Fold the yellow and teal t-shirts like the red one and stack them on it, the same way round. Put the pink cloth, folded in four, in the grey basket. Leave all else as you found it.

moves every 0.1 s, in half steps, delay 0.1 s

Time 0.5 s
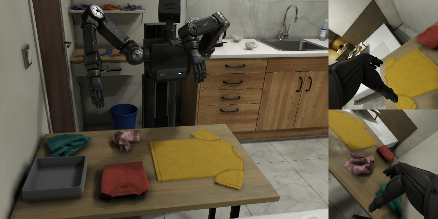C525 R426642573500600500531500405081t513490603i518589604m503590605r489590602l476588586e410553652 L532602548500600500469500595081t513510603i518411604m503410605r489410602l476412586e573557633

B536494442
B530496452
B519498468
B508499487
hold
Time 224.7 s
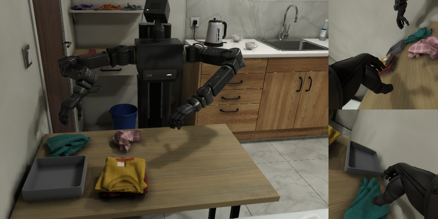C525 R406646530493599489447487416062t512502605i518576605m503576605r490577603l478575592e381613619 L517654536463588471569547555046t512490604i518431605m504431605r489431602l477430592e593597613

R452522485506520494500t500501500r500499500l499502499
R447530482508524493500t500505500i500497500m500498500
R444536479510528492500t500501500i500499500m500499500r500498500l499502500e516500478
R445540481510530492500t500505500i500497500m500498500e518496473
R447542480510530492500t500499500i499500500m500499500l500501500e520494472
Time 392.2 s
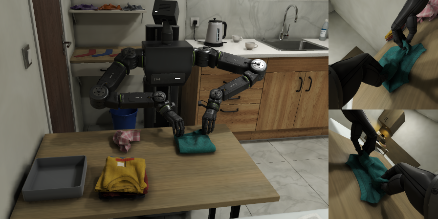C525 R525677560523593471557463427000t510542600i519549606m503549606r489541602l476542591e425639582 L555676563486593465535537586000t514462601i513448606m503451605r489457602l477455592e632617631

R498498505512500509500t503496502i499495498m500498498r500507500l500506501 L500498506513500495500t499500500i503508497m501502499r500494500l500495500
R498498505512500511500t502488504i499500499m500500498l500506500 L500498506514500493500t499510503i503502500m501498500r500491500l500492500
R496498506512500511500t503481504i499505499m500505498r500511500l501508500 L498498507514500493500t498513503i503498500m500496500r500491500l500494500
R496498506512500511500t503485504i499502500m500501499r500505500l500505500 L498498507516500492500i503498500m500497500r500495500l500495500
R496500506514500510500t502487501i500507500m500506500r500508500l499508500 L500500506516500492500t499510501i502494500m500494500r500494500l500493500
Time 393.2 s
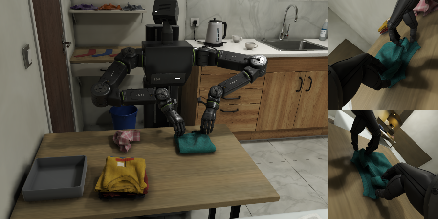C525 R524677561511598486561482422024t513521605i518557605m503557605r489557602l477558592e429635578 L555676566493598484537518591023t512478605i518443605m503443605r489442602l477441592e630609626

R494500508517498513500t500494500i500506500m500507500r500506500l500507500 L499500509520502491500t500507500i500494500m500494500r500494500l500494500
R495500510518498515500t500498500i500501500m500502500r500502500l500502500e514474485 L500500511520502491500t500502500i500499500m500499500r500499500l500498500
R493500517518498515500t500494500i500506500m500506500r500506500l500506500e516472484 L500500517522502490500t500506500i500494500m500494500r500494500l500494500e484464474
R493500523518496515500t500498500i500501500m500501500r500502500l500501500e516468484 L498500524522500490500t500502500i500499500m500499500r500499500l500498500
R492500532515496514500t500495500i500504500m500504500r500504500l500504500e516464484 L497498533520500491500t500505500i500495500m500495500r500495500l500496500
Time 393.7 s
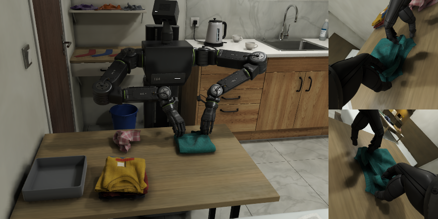C525 R523677563501600498563498422034t513517605i518562605m503563605r489563602l477565592e431631576 L556677568499600498539502592033t512483605i518438606m503438605r489437602l477436592e627603621

R490498539512496511500t500497500e512460485 L495498542517500494500i500497500
R490498544509498507500e510458486 L494498544
R492498543e511460488 L494498542
R492494532500500500500i500501500e507464491 L496494531500500500500
R494488519497500497500e500468494 L498488518494500502500
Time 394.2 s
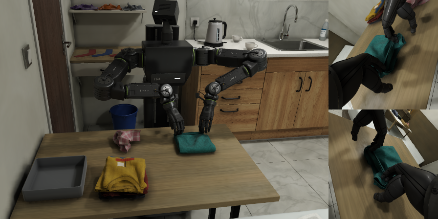C525 R521677570495600506564508424042t512512605i518566605m503567605r489567602l477569592e433623573 L555677575503600508539492592042t512488605i518433606m503433605r489433602l477432592e626600621

R494478508494500494500e494464496 L500480511492500503500
R493468505494500494500e490462497 L502470506491500503500
R492454503491500493500e489450498 L506458504491500503500
R492446503492500494500e490440497 L506450504491500503500
R492446501494500494500e487446500 L507450502492498503500
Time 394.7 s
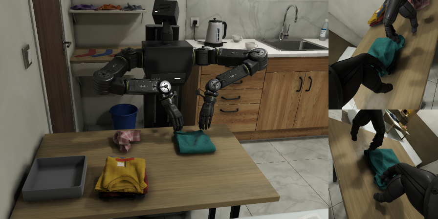C525 R520673573498600502564503423042t512512605i518567605m503567605r489567602l477569592e433616572 L555673577501600503539496592043t512488605i518433606m503433605r489433602l477432592e629599625

R490452497 L504454501494498502500
R491460493497502497500 L505462496494498502500
R492464488 L506466492496498501500
R492470484497504499500 L506470487496498501500
R493472481497502497500 L507472485496496501500
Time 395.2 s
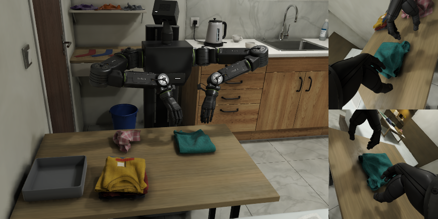C525 R519664572501600499564499423042t512512605i518567605m503567605r489567602l477569592e430608572 L557664577500600499538501592043t512488605i518433606m503433605r489433602l477432592e631597630

R496476476497502497500 L508476480
R496480472497502497500 L509480476496496501500
R495484468 L509484471
R496486463497504499500 L510486467496496501500
R497488461 L511488464
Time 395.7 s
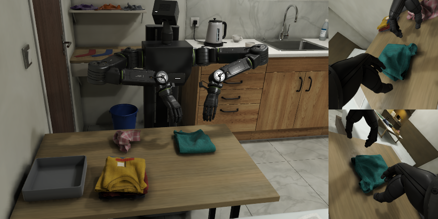C525 R518660566502600497562497422042t512512605i518567605m503567605r489567602l477569592e428606573 L558660572499600497536503593043t512488605i518433606m503433605r489433602l477432592e631595631

R498490458497504497500 L512490462496496501500
R499492456 L511492460e494488487
R501494453497502497500 L513494457496496501500
R499496449497502497500 L511496454
R501498447497504499500 L513498451496496501500
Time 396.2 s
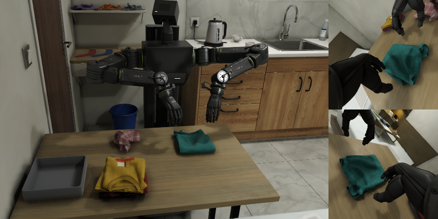C525 R518658558504600496561495421042t512512605i518567605m503567605r489567602l477569592e426605574 L561658564498600495534505594043t512488605i518433606m503433605r489433602l477432592e630594629

R501502436498508501500 L515502440498492501500
R505506424501510502500 L517504428502488499500
R508510413501512502500 L519510415504486499500
R508514408503512501500 L519514409503488497500e463494441
R508514413503512501500 L517514414501490497500e465494447
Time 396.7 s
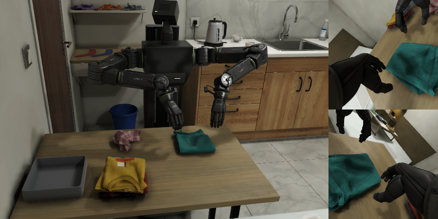C525 R519659545503600496557495418042t512512605i518567605m503567605r489567602l477569592e429606573 L564659552498600495529505596043t512488605i518433606m503433605r489433602l477432592e627593623

R508514425 L514512425501490497500
R506510445500508500500 L511508445
R504506463 L506506464
L504502480
hold
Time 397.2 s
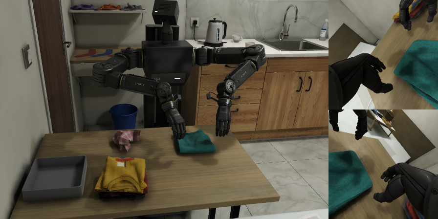C525 R520661530502600497552497415042t512512605i518567605m503567605r489567602l477569592e434607571 L567661538499600497523503597043t512488605i518433606m503433605r489433602l477432592e621592614

hold
hold
hold
R504500499501500502500 L496500499
R509504497503500503500 L492504494504500499500t501500500m500501500r500501500
R519508493506498504500 L483508487508502499500
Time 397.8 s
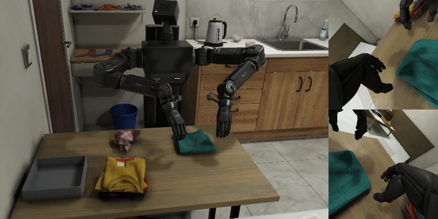C525 R520662529502600497551497414042t512512605i518567605m503567605r489567602l477569592e434608571 L567662536500600497523503597043t512488605i518433606m503433605r489433602l477432592e620593613

R528516490508496506500 L476514479512502498500t500499500i500501500
R538524487513494508500 L466524469516504497500
R545534484517494511500t500501500r500499500l500499500 L462532464519506493500t500498500
R545542484522494514500i500499500m500499500 L462542464523508494500t500499500
R542550486522492516500 L465550468525508493500
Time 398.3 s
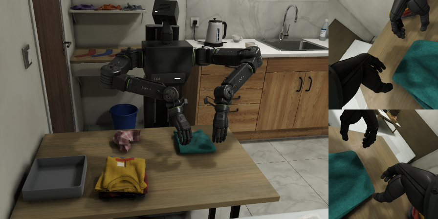C525 R527666527496600505554506416042t512512605i518567605m503567605r489566602l477568592e443609569 L562666531502600507525493597041t513487605i518434606m503434605r489433602l477432592e614593606

R531552491519494512500 L473552478523506494500e443526452
R520554495516494509500 L483554487518506496500
R508548499 L490550495
R503542501e520520502 L496542499
R501532502 L498532501
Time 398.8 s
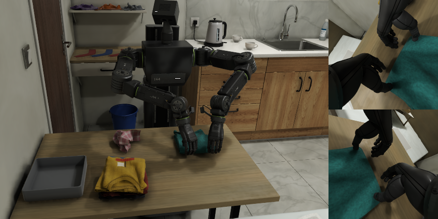C525 R532676525489598517556520420041t513513605i518566605m503566605r489566602l477568592e455614568 L558676528505598520529480594040t513487605i518434606m503434605r489433602l477432592e604598597

R499522503 L499522503
R499514503 L499514503499500498500
hold
hold
hold
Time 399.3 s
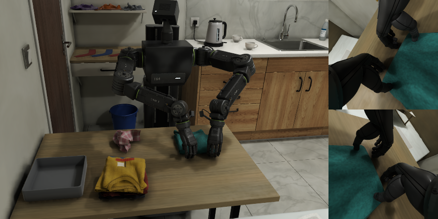C525 R532680525489598517556520420041t513513605i518566605m503566605r489566602l477568592e456616568 L558680528506598520529479594040t513487605i518434606m503434605r489433602l477432592e602601596

R497500503501500502500t500503500i500497500m500497500r500498500l500499500 L499498504502500499500t500498500i500503500m500503500r500503500l500501500
R496498506503500503500t500506499m500499500r500494500l500494500 L500498506504500499500t500494500m500502500r500506500l500506500
R496498506504500505500t501516497i500492499m500496499 L501498508506500498500t501484497i500509499m500504499r500506500l500507500
R494498508506500504500t501520495i500490498m500495499r500495500l500494499 L501498508506500498500t501480496i500511498m500505499r500506500l500506500
R496498508506500504500t502525492i499486497m501492498r500496500l500496499 L503498508506500498500t502474491i500515496m500509498r500505500l500505500
R494498508t503524490i499485496m501490498r500495500l500496500 L501498508506500498500t499503502i500502501m500503501r500504500l500502500
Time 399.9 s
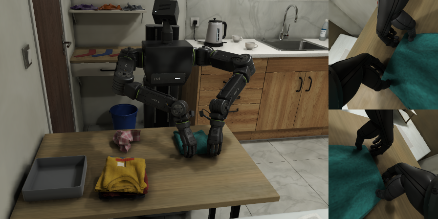C525 R531680526487597519556523420022t513526603i518558604m503562604r489560602l477562592e457615568 L558680529507597522529477593022t513475603i518442605m503438605r489440603l477438592e602601596

R494498508t502517493i499488497m500491499r500495500l500495500 L501498510m500503501l500503500
R494498508503500501500i500489497m500493499r500495500l500495500 L501498510t500505503i500500501m500500501r500504500l500505500
R494498508t502512495i500487496m500494499r500495500l500495500 L501498510t502485495i499510497m500505499r500505500l500506500
R494496508t502514494i500486496m500494499r500495500l500495500 L503496509t504471487i499517494m500509497r500505500l500505500
R494496508t502514493i500485495m500494498 L501496510t503474487i499515494r500504500l500504500
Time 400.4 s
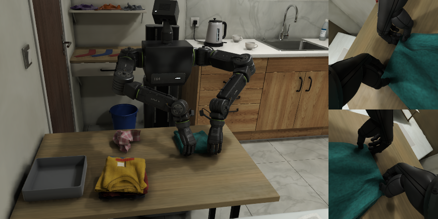C525 R530680527485597521555526421001t514539599i517552604m504553603r489553602l476554592e456615568 L558680530508597525528474592012t513470603i518447605m503444605r489446603l477444592e602600596

R494496508t502515492i499484494m500493498r500496500l501497500 L501496510i500514495m501507498
R494498508t502516492i499483494m500492498l500497500 L501498508i500515494r500502500l500502500
R494498506 L501498508t503480489r500502500l500502500
R496498506t502517491r500498500l500498500 Li499517494m500506498
Rt502517491m501492497r500498500l500498500 Lt502480489r500502500l500502500
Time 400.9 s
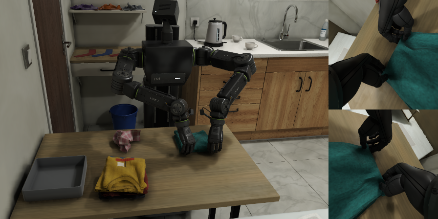C525 R530679528485597521555526421000t514539600i518552605m503551605r489548602l476549592e455615568 L559679531508597525528474592002t514463601i518448605m504448604r489451603l477449592e604600597

Rt501514493i499484494m501493497r500498500 Lt502480490m500507498
Rt501516492i499483494m501492497 Lt502480489r500502500
Rt502518491i499481493 Lt502479489i499518493m500507497l500501500
Rt502519490r500499500l500499500 Lt502479488i499519493m500508497r500502500l500502500
Rt502520489i499480492m500491496
Ri498480492m500490496r500498500l500498500 Lt502478488
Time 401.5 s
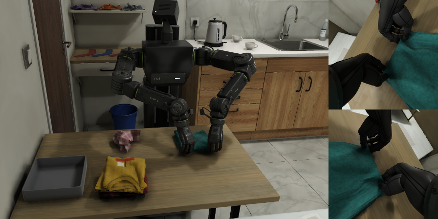C525 R529679529485597521555526421000t515539601i519552606m504550605r489545603l476547592e455615568 L559679532508597525528474592001t515462601i520448606m503449605r489454603l477452592e604600597

Li497519492
Rt501520489m501490496 Li496520492m500509496r500501500l500501500
Ri496480492r500499500l501499500
hold
Rt502520489 Lt503478487
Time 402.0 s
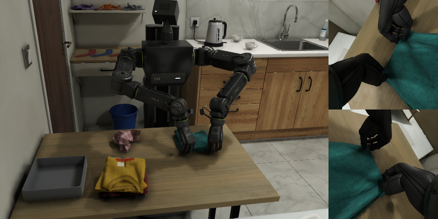C525 R529679529485597521555526421000t515541601i522551606m504548605r489543603l477545592e455615568 L559679532508597525528474592000t514461602i513448606m503451605r489455603l477453592e604600597

Rm500491496r500499500l500499500
hold
Rr500499500l500499500
Rt501519489i492480492r500499500l500499500
Rm501492496
hold
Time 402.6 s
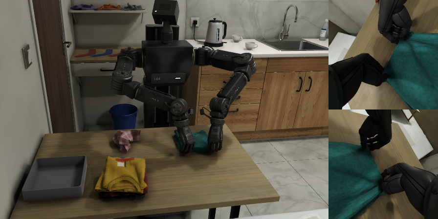C525 R529679529485597521555526421000t515543601i525549606m503546605r489542603l477543592e455615568 L559679532508597525528474592000t514461602i513448606m502451605r489455603l477454592e604600597

Rt501519488m501491496r500499500l500499500
hold
Rt501520488
hold
L501496502
R499494503497500499500i490481492r500499499 L501492502498500501500
R497486503494500496500 L499486504494500502500
R497474503492500494500 L499476504491498503500
R496462506487500492500i493479491 L498462507485498505500
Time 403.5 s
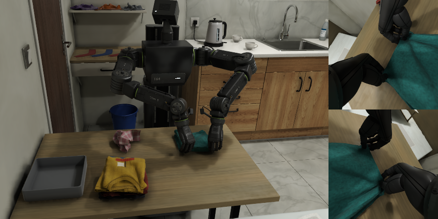C525 R529678529486597520555524420000t514543601i523550607m503546605r489540602l477542592e454614568 L559678532507597523529476593000t514461602i513448606m502451605r489455603l477454592e604599597

R496448508483502487500l500499500 L499448509479498505500e522468522
R495436510478502484500i494478490e458468502 L498436511475498507500
R494426513474504481500 L498428518471496508500
R493420517473504482500 L495422523469496509500
R494420525473504482500 L495418529467496509500
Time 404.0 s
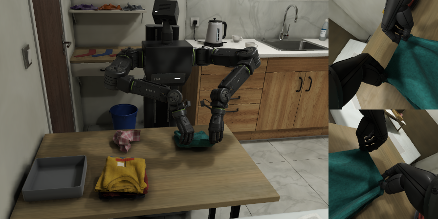C525 R529668529495600507556508417000t514543600i521551607m502546605r489540602l477541592e447610568 L559668533503600508528491596000t514461602i513448606m502451605r489455603l477454592e610593603

R492420530473504482500 L495418534467496509500
R491420535472504480500 L496420537467496509500
R491418535472502480500 L496420537467496509500
R492420530472502480500e462478511 L496420531467496509500
R493418522473502482500 L498418524467498509500
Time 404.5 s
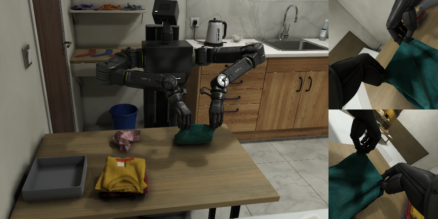C525 R528652535508599488553485417000t514543600i521551607m502546605r489540602l477541592e438605570 L558652539497599486525514596000t514461601i513448606m502451605r489455603l477454592e619590613

R495418515473502482500 L499418515469498509500e527494541
R497418510473502482500 L500418511469498509500l500501500e524494538
R496416506473502482500 L501418508468498507500
R498416505473502484500 L500416506468498507500
R495416504473502484500 L500416506468498507500
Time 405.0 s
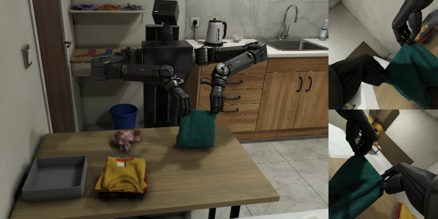C525 R528636536519593469549464421000t514543600i521551607m502546605r489540602l477541592e432601572 L557636540492593465522536591000t514461601i513448606m502451605r489455603l477454592e625589622

R497416503473502484500e486482507 L499416504471498508500
R497418499475502483500e486482507 L500418500471498508500
R499420492476502485500e489480506 L502420493472498505500
R499426485478502486500e493484505 L502426487474498505500
R500432483481502488500e499488503 L504434482476498504500
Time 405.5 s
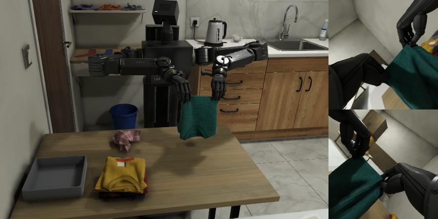C525 R528620535527584454543446428000t514543600i521551607m502546605r489540602l477541592e429597573 L557620539488584447519554582000t514460601i513447606m502451605r489455603l477455592e628589627

R502444480483502489500e503492501 L504444482480498505500
R500454483487502492500 L503456484484498503500
R500468487489502493500 L502466487
R499478492 L501478491492498503500
hold
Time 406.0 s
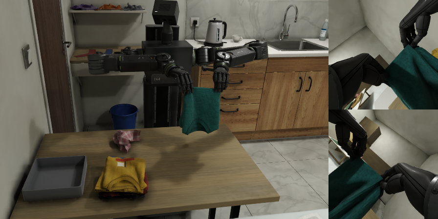C525 R529610531532577445539437433000t514543600i521551607m502546605r489540602l477541592e429595574 L558610535487578438517563576000t514460601i513447606m502451605r489455603l477455592e628588627

L500494500
hold
hold
hold
hold
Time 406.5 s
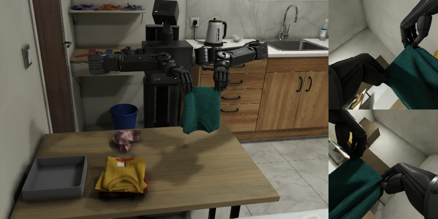C525 R529609531532577444538436433000t514543600i521551607m502546605r489540602l477541592e429595574 L558609535487577437516564575000t514460601i513447606m502451605r489455603l477455592e628589627

hold
hold
hold
hold
hold
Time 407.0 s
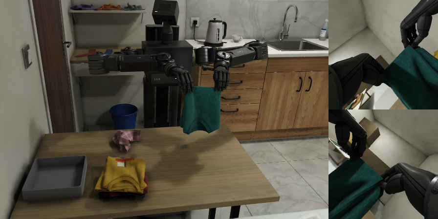C525 R529609531532577444538436433000t514543600i521551607m502546605r489540602l477541592e429595574 L558609535487577437516564575000t514460601i513447606m502451605r489455603l477455592e628589627

hold
hold
hold
hold
hold
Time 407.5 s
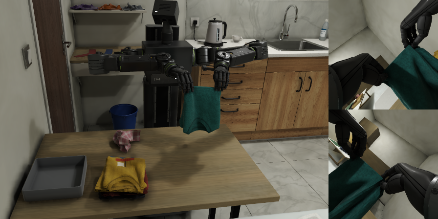C525 R529609531532577444538436433000t514543600i521551607m502546605r489540602l477541592e429595574 L558609535487577437516564575000t514460601i513447606m502451605r489455603l477455592e628589627

hold
hold
hold
hold
hold
hold
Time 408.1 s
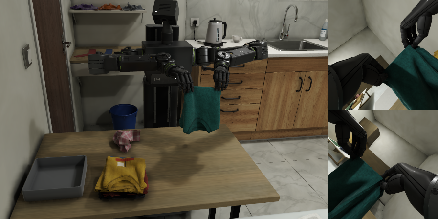C525 R529609531532577444538436433000t514543600i521551607m502546605r489540602l477541592e429595574 L558609535487577437516564575000t514460601i513447606m502451605r489455603l477455592e628589627

B501499500
B506494500
B516485500
B527474501
B536465501
B541460501
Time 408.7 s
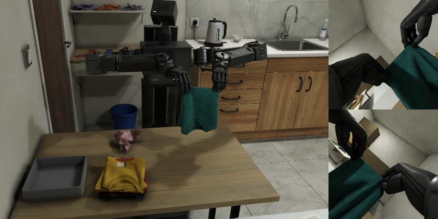C525 R525609525532577444539436434000t514543600i521551607m502546605r489540602l477541592e425595567 L554609529486576437516565575000t514460601i513447606m502451605r489455603l477455592e623589619

B541460500
B538464500
B531470500
B521480501
B509491501
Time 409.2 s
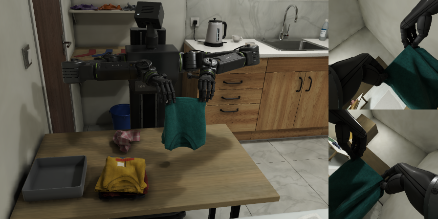C525 R508610500532577445538436433000t514543600i521551607m502546605r489540602l477541592e409595543 L537609504487577437516564575000t514460601i513447606m502451605r489455603l477455592e607589597

hold
hold
hold
hold
hold
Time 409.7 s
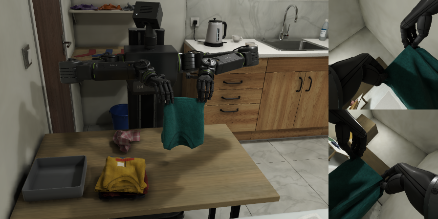C525 R507609499532577444539436434000t514543600i521551607m502546605r489540602l477541592e407595541 L537609503487576437515565575000t514460601i513447606m502451605r489455603l477455592e605589595

hold
hold
hold
hold
hold
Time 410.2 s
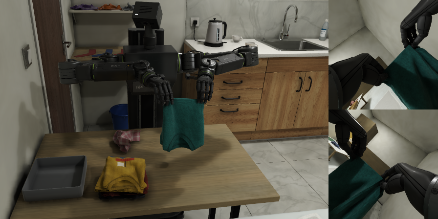C525 R507609498532577445539436434000t514543600i521551607m502546605r489540602l477541592e407595541 L536609503487577437516564575000t514460601i513447606m502451605r489455603l477455592e605589595

hold
hold
hold
L499498503
hold
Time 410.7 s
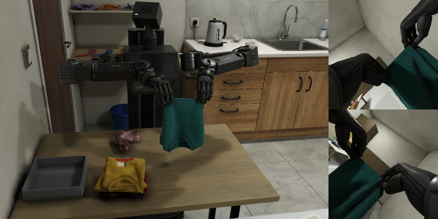C525 R506609498532577445539436434000t514543600i521551607m502546605r489540602l477541592e407595541 L536609503487577437516564575000t514460601i513447606m502451605r489455603l477455592e605589595

hold
hold
hold
hold
hold
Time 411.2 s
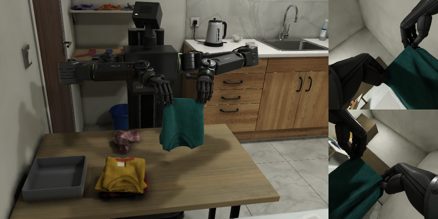C525 R506609498532577445539436434000t514543600i521551607m502546605r489540602l477541592e407595541 L536609503487577437515564575000t514460601i513447606m502451605r489455603l477455592e605589595

R496498499 L496498499
R490498495 L490498495
R478496486 L480496486
R467496478497502499500 L469496477498502501500
R454494465 L457494466
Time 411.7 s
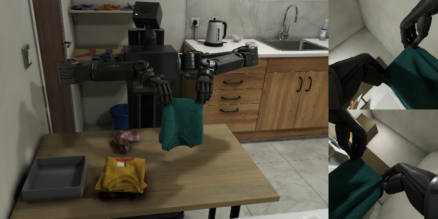C525 R505609497532577445539436434000t514543600i521551607m502546605r489540602l477541592e406595541 L535609502487577437516564575000t514460601i513447606m502451605r489455603l477455592e604588593

R442494456497502497500 L444494456496502501500
R434494449497502497500 L437496448
R429496442497502497500e450508526 L430496440494502500500e440492426
R426496439495502498500 L427496436
R425496437 L426496435494502502500
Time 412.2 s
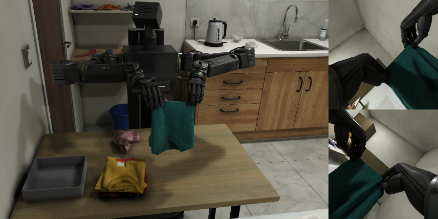C525 R495608488532575443537434434000t514543600i521551607m502546605r489540602l477541592e398597545 L525608493486576436516565574000t514460601i513447606m502451605r489455603l477455592e597587582

R427496436495502498500 L428496434494502502500
R428496434 L430496433494502502500
R430498433495504498500 L432498433494502502500
R431498435 L434498432494502500500e425508443
R432500433495504498500 L435500429494502500500e422510447
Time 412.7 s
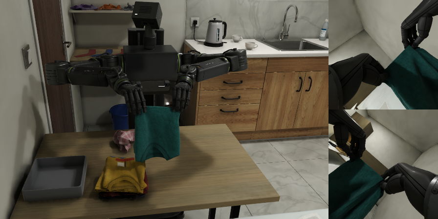C525 R481608475533574441535432436000t514543600i521551607m502546605r489540602l477541592e390599549 L511608479484574434517568572000t514460601i513447606m502451605r489455603l477455592e583587569

R431500431495504498500 L435502428494504502500e416512449
R429506425495504498500 L432506420492504503500
R428512421492506496500e498508501 L430512414492504503500
R430520421e503510497 L431520412492504503500
R433526422492506496500 L436526414492504503500
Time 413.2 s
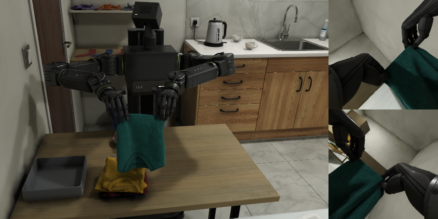C525 R468609461532571438533430437000t514543600i521551607m502546605r489540602l477541592e388601551 L497609464482571432518570569000t514460601i513447606m502451605r489455603l477455592e567590559

R442532431493506498500 L446532424492504503500
R454538442492506496500 L457538437492504503500
R471546459 L474546456492504501500
R484550474492504496500 L488552472491502503500
R495554485 L499556485
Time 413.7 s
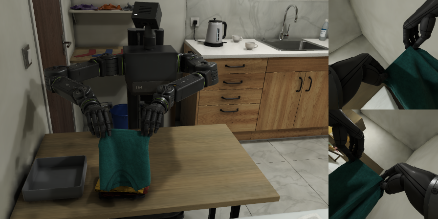C525 R456616447532568434529426439000t514543600i521551607m502546605r489540602l477541592e389606549 L486615449479568430520573565000t514460601i513447606m502451605r489455603l477455592e549599553

R500554494493502498500 L504556492492500503500
R499544498 L503546497
R501532502 L503532501
R499516503497500499500 L501518504
L503508503498500501500
